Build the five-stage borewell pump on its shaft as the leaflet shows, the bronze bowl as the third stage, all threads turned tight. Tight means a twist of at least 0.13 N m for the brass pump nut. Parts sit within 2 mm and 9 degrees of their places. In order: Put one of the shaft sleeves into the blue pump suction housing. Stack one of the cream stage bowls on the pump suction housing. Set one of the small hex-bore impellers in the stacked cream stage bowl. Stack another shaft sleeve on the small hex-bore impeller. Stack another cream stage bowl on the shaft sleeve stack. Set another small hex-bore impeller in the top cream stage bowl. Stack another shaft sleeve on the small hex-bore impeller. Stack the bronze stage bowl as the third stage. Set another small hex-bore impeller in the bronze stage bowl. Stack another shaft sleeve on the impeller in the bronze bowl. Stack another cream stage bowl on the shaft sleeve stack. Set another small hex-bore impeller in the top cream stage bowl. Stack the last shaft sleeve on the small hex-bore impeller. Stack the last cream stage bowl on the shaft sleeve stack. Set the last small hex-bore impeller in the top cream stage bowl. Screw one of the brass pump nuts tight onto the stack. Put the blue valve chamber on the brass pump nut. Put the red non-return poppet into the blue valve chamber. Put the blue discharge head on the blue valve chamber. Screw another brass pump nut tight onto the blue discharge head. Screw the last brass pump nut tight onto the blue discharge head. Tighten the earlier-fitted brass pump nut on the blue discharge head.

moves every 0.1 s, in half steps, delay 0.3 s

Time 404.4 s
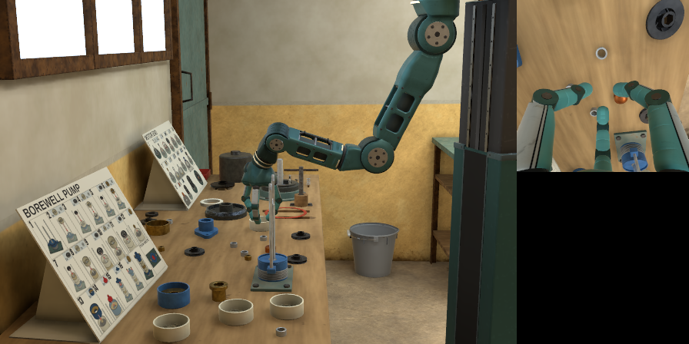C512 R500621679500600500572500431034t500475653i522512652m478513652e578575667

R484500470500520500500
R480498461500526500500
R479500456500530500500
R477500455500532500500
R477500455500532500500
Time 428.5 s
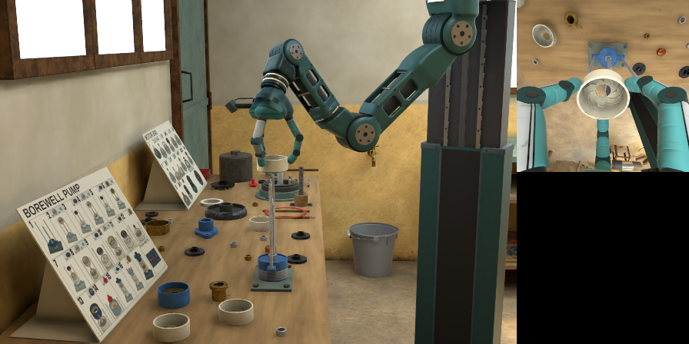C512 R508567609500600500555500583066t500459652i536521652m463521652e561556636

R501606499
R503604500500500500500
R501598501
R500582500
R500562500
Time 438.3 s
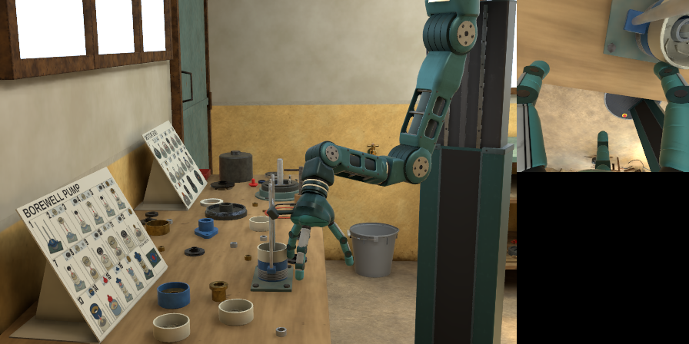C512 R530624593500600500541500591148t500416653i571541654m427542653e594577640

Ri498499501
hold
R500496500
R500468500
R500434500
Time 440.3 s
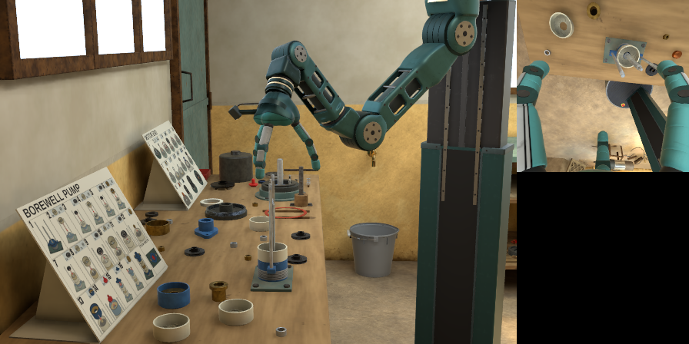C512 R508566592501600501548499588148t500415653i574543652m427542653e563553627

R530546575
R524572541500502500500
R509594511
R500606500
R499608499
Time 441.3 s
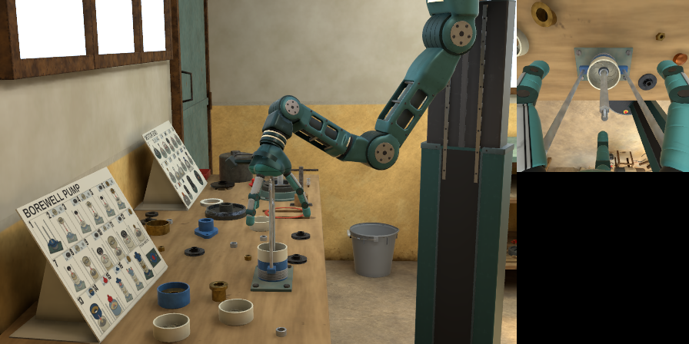C512 R507601612501600500557500583148t500415653i574543652m427542653e575568642

R500514500
hold
R500498500
hold
hold
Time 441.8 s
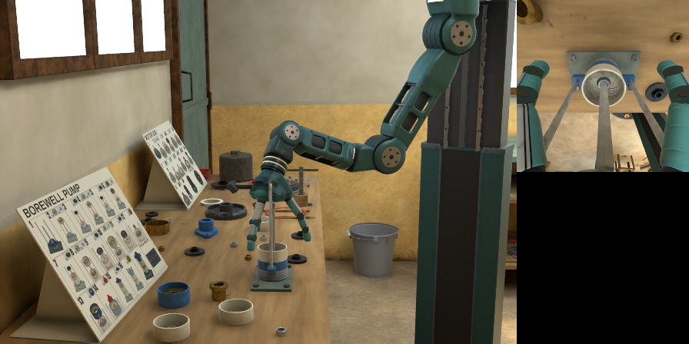C512 R507614612500600500556500583148t500415653i574543652m427542653e579571643

hold
R501498499
hold
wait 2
R500466500t500506500i494497501m505497500
R499430499t500511500i490494501m510494500
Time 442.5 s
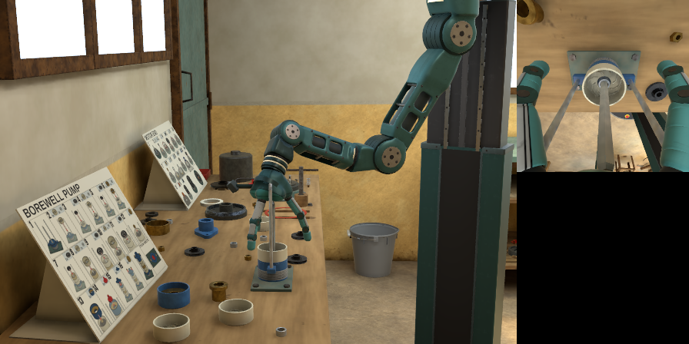C512 R508613612500600500557500582148t500415653i574543652m427542653e579571643

R499406499t500512500i489494500
R500396500t500509499i491495499m509495499
R500392500t500506499i491495499m509495499
R499392501t500505500i490494500m509495500
R497392503501502499500t500505500i489494500m510494500
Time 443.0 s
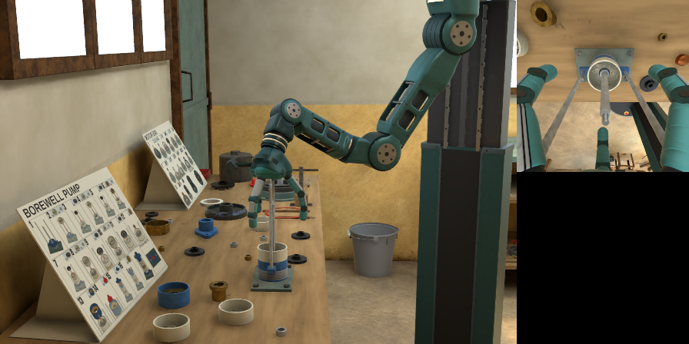C512 R507597611500600500556501583130t500427653i563536653m437537653e576569642

R492396506501504499500t500507500i489494500m511494500
R466410520501510499500t500508500i490494500m510494500
R445434541500516500500t500508500i490494500m510494500
R455474565499520499500t500508500i489494497m510494498
R479514578500522500500t500509500i490494493m510494494
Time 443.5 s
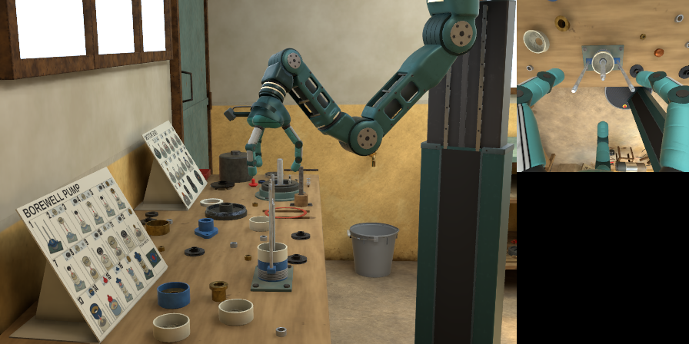C512 R506568612499600500558500581101t500436652i549528652m451528653e563558639

R506554568500518500500t500509500i490494489m510494490
R526582548500512500500t500509500i489494487m511494486
R533596535501508501500t500512495i490494490m510494489
R534598531501506501500t500512491i491495494m510494493
R537598528500506500500t500511488i497499498m503498498
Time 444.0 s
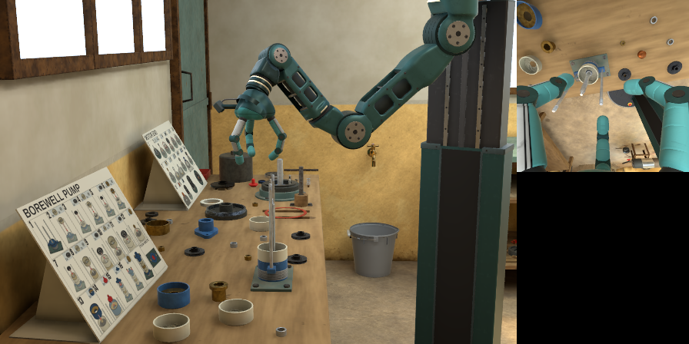C512 R499570630500600499572500570068t500449652i533519644m467519645e559555647

R540596528500506500500t500512488i496498499m504498499
R544596529500506500500t500510492i498499500m502499500
R548594528500508500500t500508496
R550592527501508501500t500503501
R547588524501508501500t500496503i496498498m504498498
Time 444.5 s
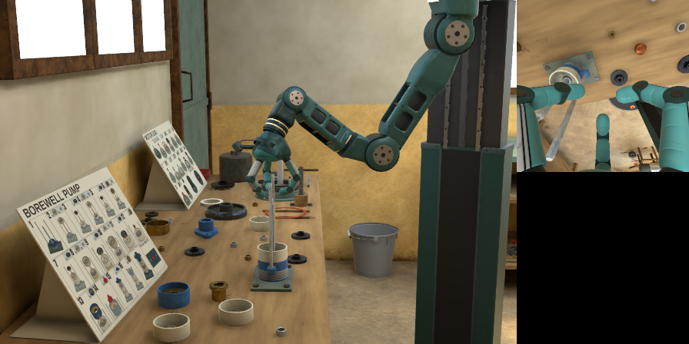C512 R510597638500600500576500565041t500468639i523513636m477514636e578571652

R543578520500508500500t500494501i499500500m501500500
R534562517500506500500t500502498
R520534508t500506498
hold
R500500500
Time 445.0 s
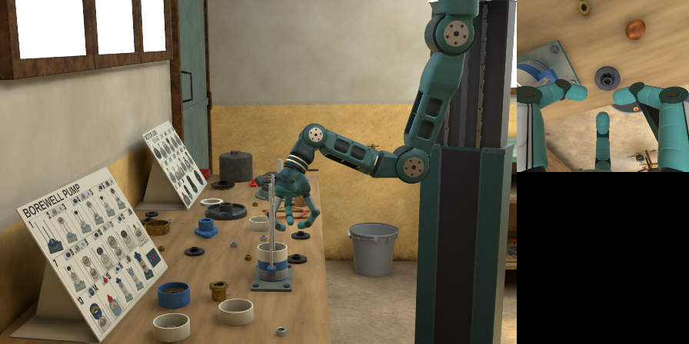C512 R522621645500600500581500559036t500468638i520512636m480512636e599580655

hold
hold
hold
R500508500500490500500
R500516500500478500500
R501522501500472500500
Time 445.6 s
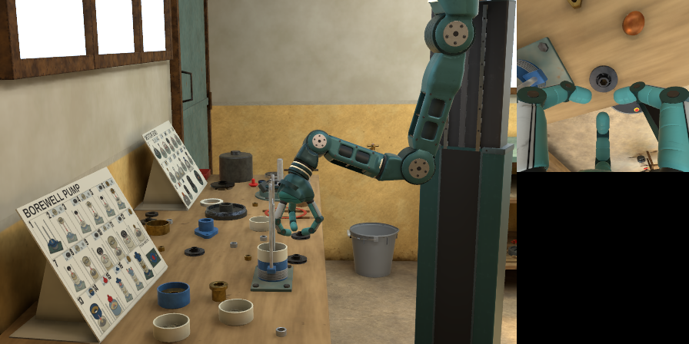C512 R524624645500600500581500559033t500475637i521512636m479512636e602581655

R501524501500468500500
R503524500500468500500
R501522499500468500500
R500522500500470500500
R500522500500474500500
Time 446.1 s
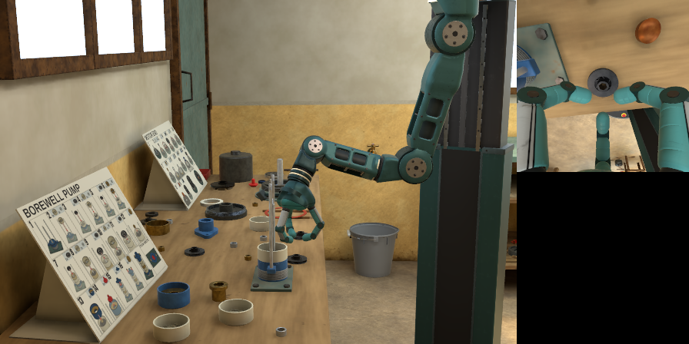C512 R524629645500600500565500576033t500475637i521512636m479512636e601580656

R501526501500478500500
R501530501500484500500
R500532500
R500530500500498500500
R500518500
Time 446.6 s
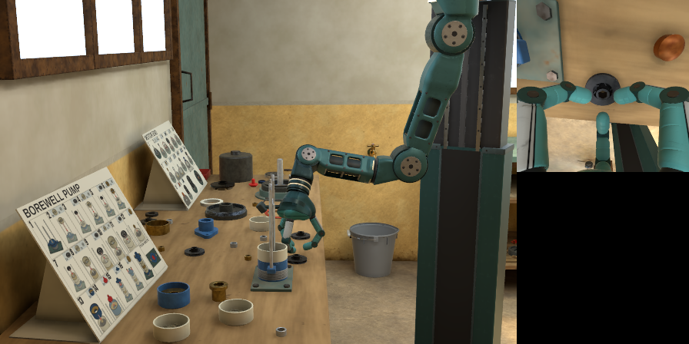C512 R524636646500600500544500590033t500475637i521512636m479512636e598580657

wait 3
Rt500502500i498499500m502499500
Rt500504500i496498500m504498500
hold
Rt500504500i496498500m504498500
Rt500504500i496498500m504498500
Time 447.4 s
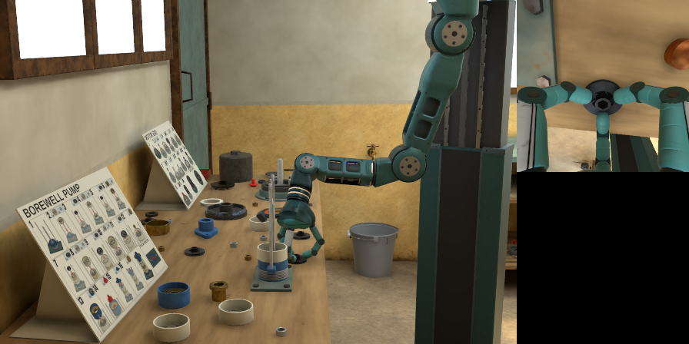C512 R524640645500600500543500590031t500476636i520512636m479512636e597579657

Ri496498500m504498500
Rt500503500i496498500m504498500
Rt500499500i499500500m501500500
Rt500501499i497498498m503498498
Rt500504497i494496495m506496495
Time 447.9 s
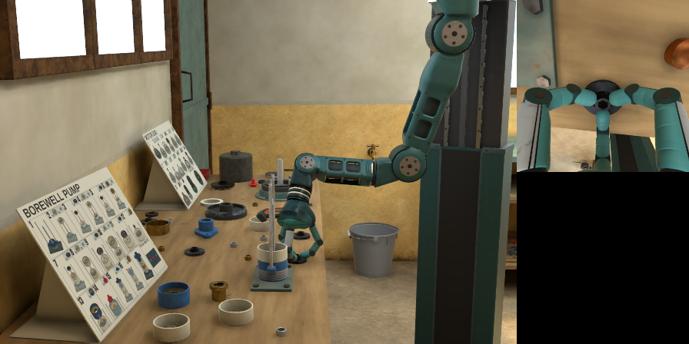C512 R524640646500600500543500590019t500482637i515509637m485509637e597579657

Rt500506496i491495494m508495494
hold
Ri493496495
hold
hold
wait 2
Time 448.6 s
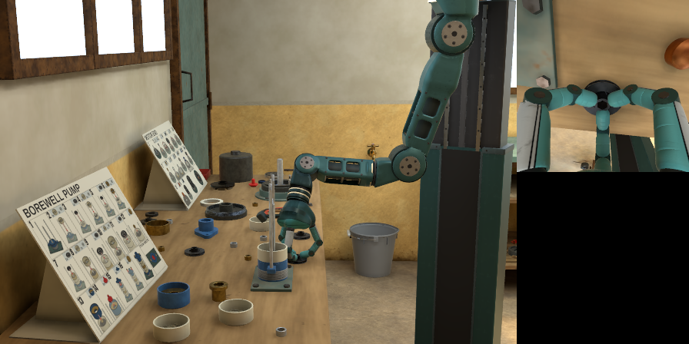C512 R524641645500600500543500590017t500483635i514508636m486508635e597579657

hold
R500494500
R501464499500502500500
R506432497500504500500
R517412491500506500500
R531404483500506500500
R542406474499504499500
R546408467500504497500
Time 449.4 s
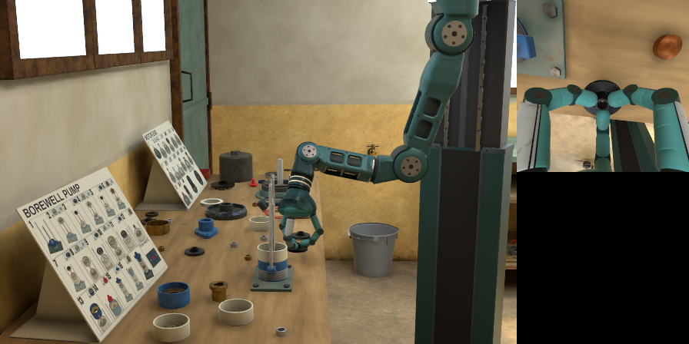C512 R525630645499600500545500590017t500483635i514508635m486508635e598580657

R537406463
R521406462
R495406456499502499500
R471408452499504499500
R452416452
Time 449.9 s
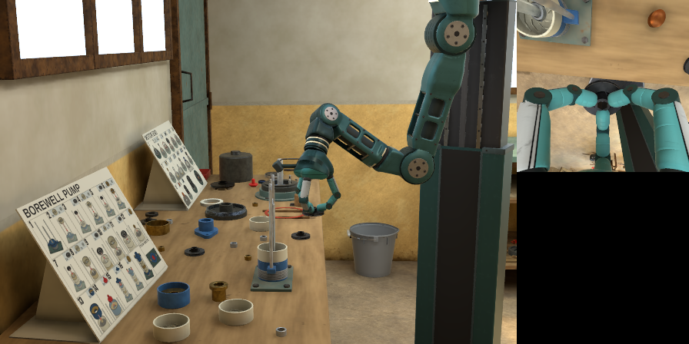C512 R535604637499600500548500588017t500483635i514508635m486508635e601580655

R439424451501502499500
R432430450500504500500
R430436448
R426446447500502500500
R428466448500502500500
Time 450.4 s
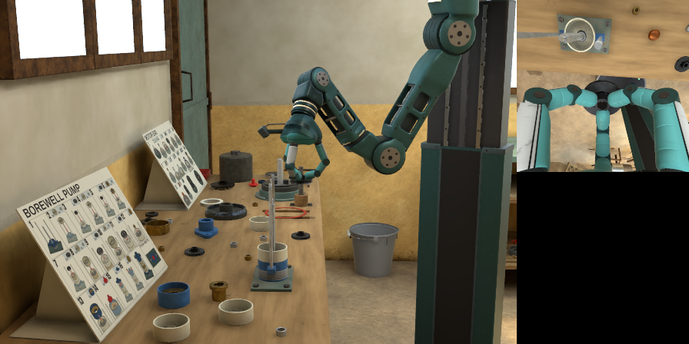C512 R524581624500600501550500587017t500483635i514508635m486508635e581572648

R452520464499502501500
R479572485499502501500
R496584499
R503568503
R503538503
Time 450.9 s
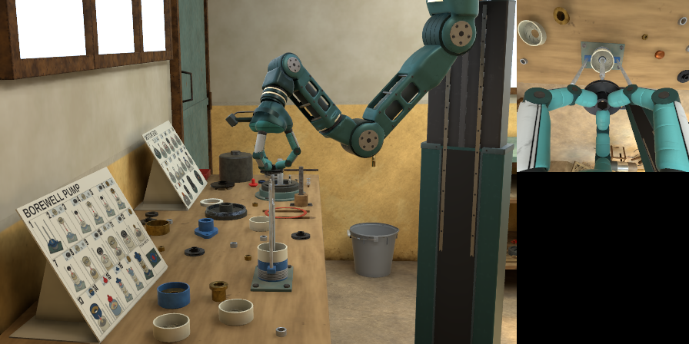C512 R508576612501600500552499585017t500483635i514508635m486508635e565560640

R501514501
hold
hold
Ri493495495m506495495
R500502500500496500500
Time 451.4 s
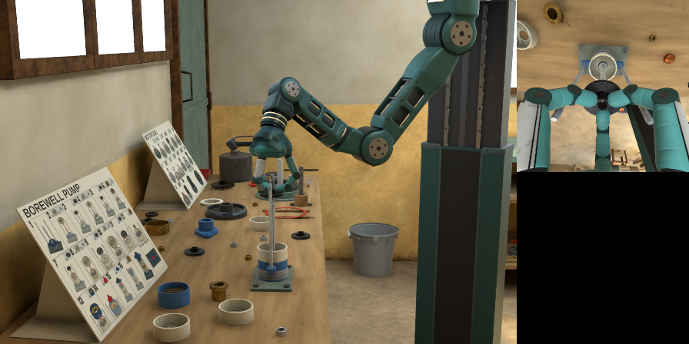C512 R508588612500600500552500585017t500483635i514508635m486508635e571565642

R500504500500492500500i493495495m506495495
R500506500i493495496m506495496
R500508500t500504498i493495496m506495496
R500510500i493495496m506495496
R500510500i493495495m506495496
R500510500i493495495m506495496
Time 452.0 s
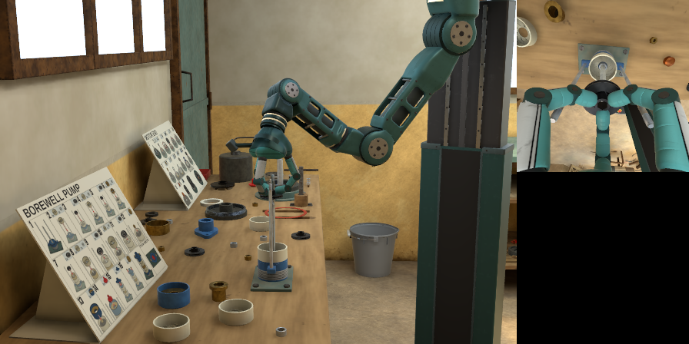C512 R508589612500600500549500587017t500483635i514508635m486508635e571565642

R500510500i493495495m506495496
R500510500i493494495m506495495
R501510501i494494495m506495495
R503510500i494494495m506495496
R501510499i494494495m506495496
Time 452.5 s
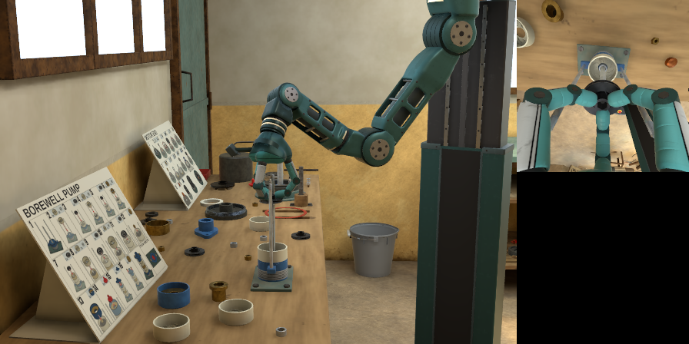C512 R507592612500600500549500587017t500483635i514508636m486508635e572566642

Ri494494495m506495496
Ri494494495m506495495
Ri494494495m506494495
Ri494494495m506494495
R497504500i494494495m506494495
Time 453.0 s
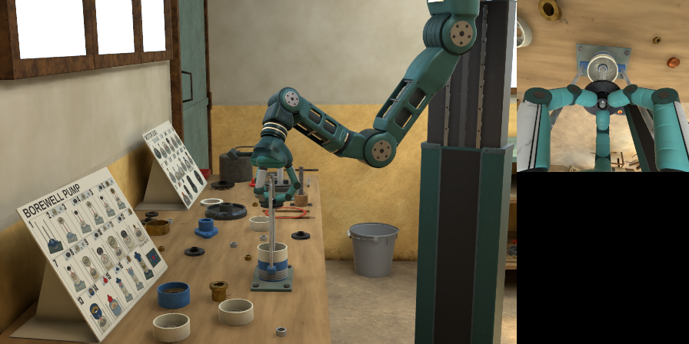C512 R508594612500600500549500587017t500483636i514508636m486508635e573567642

R497526500i494494495m506494495
R499552499i494494495m506494495
R499568499i494494495m506494495
R499572499i494494495m506494495
R500560500i494494495m506494495
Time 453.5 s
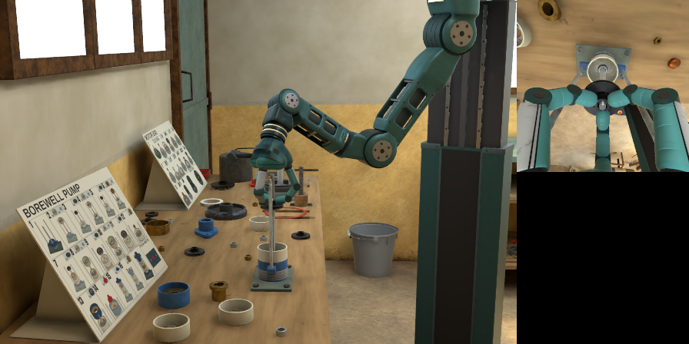C512 R508596612500600500549500587017t500483636i514508635m486508635e574567643

R500544500i494494495m506494495
R500522500i494494495m506494495
Ri494494495m506494495
Ri494494495m506494495
Ri494494495m506494495
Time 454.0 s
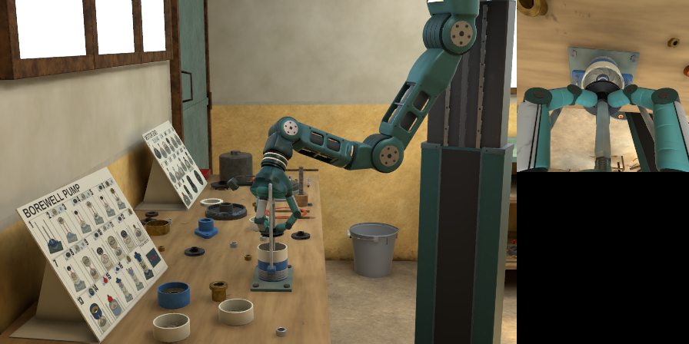C512 R508613612500600500549500587017t500483635i514508635m486508635e578570644

Rt500503498i495496496m505495496
Rt500501499i498498499m502498499
R499498499t500499500i501500500m499500500
Rt500499500m499501500
R499492499t500498500i502501500m498501500
R500464500t500497500m498501500
R500434500t500494500i506503500m495503500
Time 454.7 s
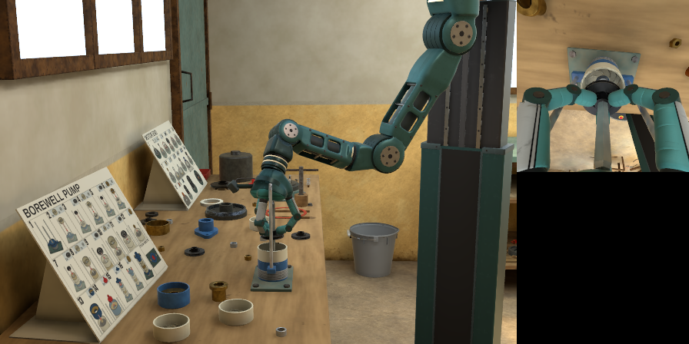C512 R508613612500600500549500587019t500482636i515509636m485509636e578571644

R500412500m495503500
R500400500
R500396500
R500396500t500499501
R500396500
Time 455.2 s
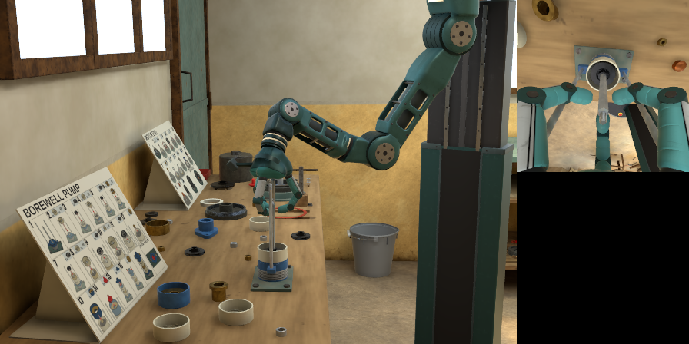C512 R508598612500600500549500587030t500476636i520512636m480512636e575568643

R500398503
R499404510500504500500i501500500
R496424524500510500500m499500501
R493480550501516499500
R489534574501520499500
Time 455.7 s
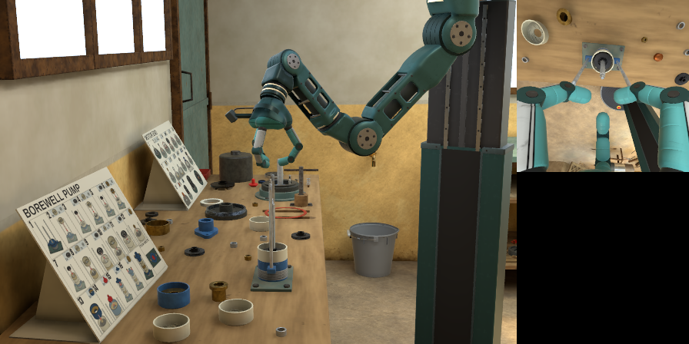C512 R508569613500600500550500587033t500475637i521512636m479512636e564559640

R489562582500522500500
R491568581500522500500
R492570579500522500500
R492568579500522500500
R493568578500524500500
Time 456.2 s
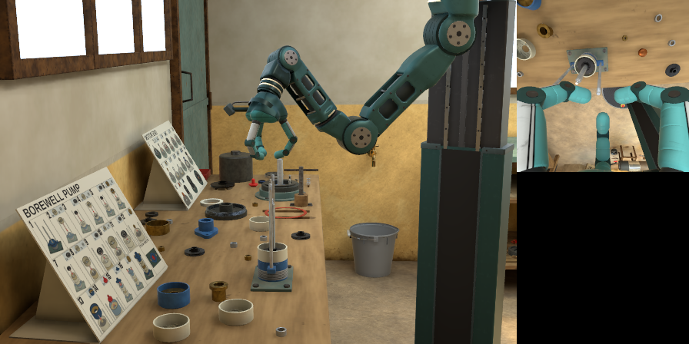C512 R505572629500600500564500577034t500475637i522513636m478513637e562559647

R493568578501524501500
R495568579501522501500
R496568581501522501500
R496568578500522500500
R498568579500522500500
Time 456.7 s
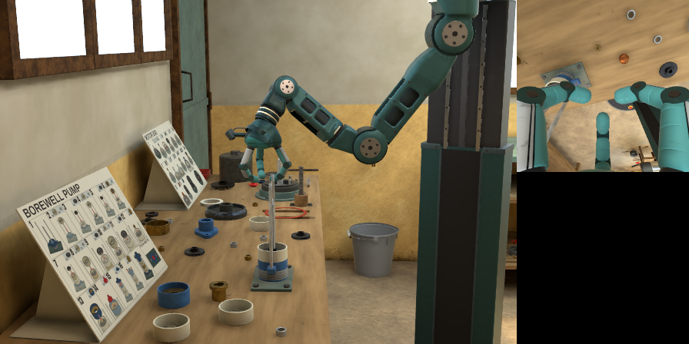C512 R503591651500600500579500561034t500475637i522513636m478513637e572567657

R498566579501522501500
R499568578501522501500
R502568578501522501500
R500564576501520501500
R500556565501518501500
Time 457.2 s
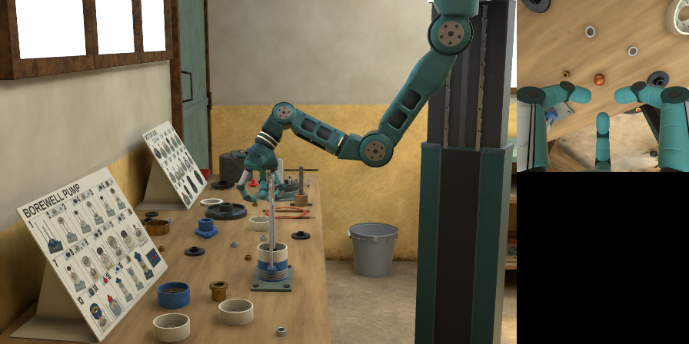C512 R502607671500600500589500545034t500475637i522513636m478513637e579571665

R502544552501514501500
R502524530501508501500
hold
hold
hold
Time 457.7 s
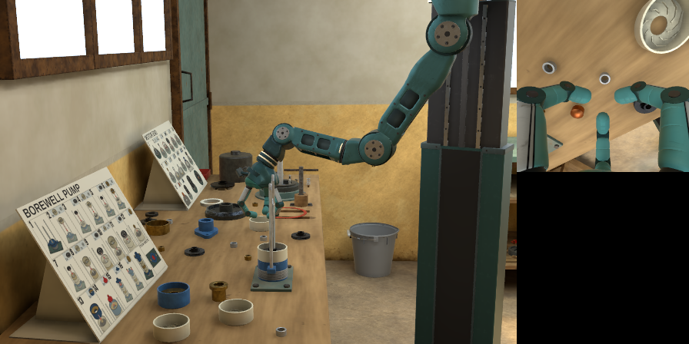C512 R503625691500600500596500527034t500475637i522513636m478513637e581571671

R501528499
R501556501
R501564501
R500558500
R501546499
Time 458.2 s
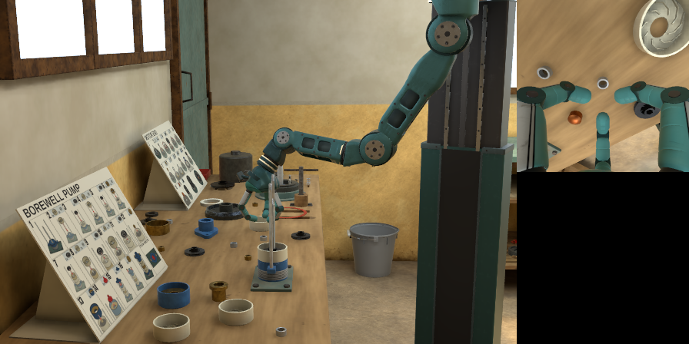C512 R503629691500600500596500527034t500475637i522513636m478513637e581571671

R501530499
R500514500
R500504500
hold
hold
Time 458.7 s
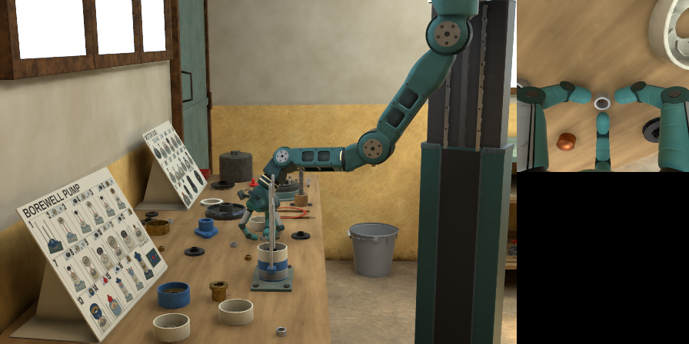C512 R503642691500600500596500527034t500475637i522513636m478513637e580570672

Rt500505500i496498501m505497500
hold
Rt500505500i496498500
Rt500504500i495497500m505497500
Rt500503500i495497500m505497500
Rt500503500i495497500
Rt500504500i495497500
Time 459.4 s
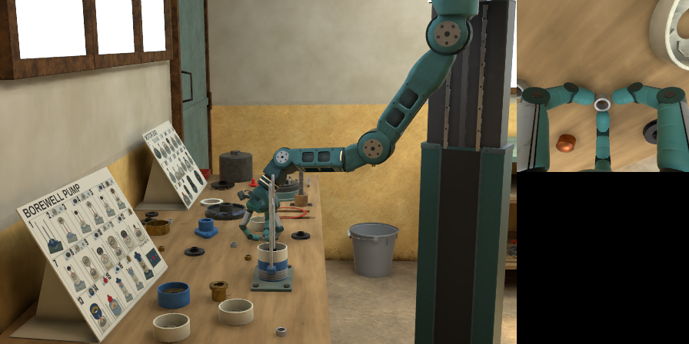C512 R503642691500600500596500527025t500479637i519511637m482510637e580570672

Rt500501499i497498498m503498498
Rt500503497i494497495m506496495
Rt500504495i492496493m508495493
R500490500t500504497i494497495m506496495
R500472500
R500468500i495497497m505497497
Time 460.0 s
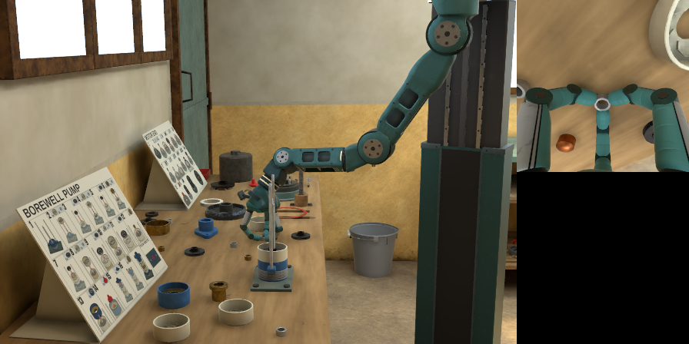C512 R503642691500600500596500527017t500482637i514508637m486508637e580570672

Rt500503498
R500496500
hold
hold
hold
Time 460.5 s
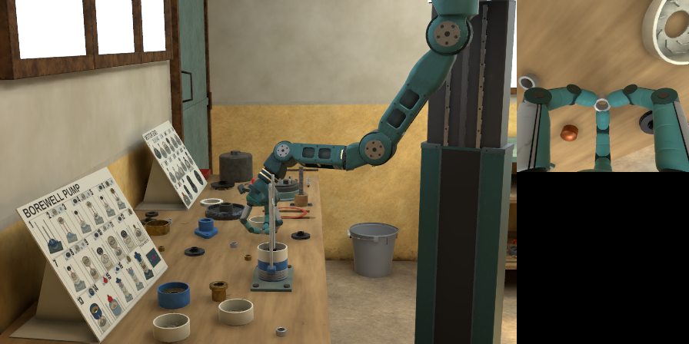C512 R503637691500600500596500527017t500482636i514508636m487508636e581571671

hold
R500504500
R500510500e499510501
R500510500e500514500
hold
R500500500
